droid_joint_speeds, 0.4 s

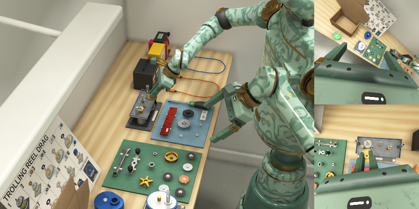R joints 44 56 -67 105 49 -68 -100, 506 -308 155, 57 -3 -82, -6 -100 0, 14. L joints 64 79 -26 137 118 -104 -90, 391 306 518, 66 -17 -73, -2 -98 21, 110. Torso joints 474. Base. Camera 636 1298 1396, -7 -77 -63, -99 10 -1

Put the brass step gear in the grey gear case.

[0.09, -0.12, 0.01, -0.41, 0.08, 0.17, -0.22, 1.00, 0.00, 0.00, 0.00, 0.00, 0.00, 0.00, 0.00, 0.00, 0.000, 0.000, 0.000, 0.000]
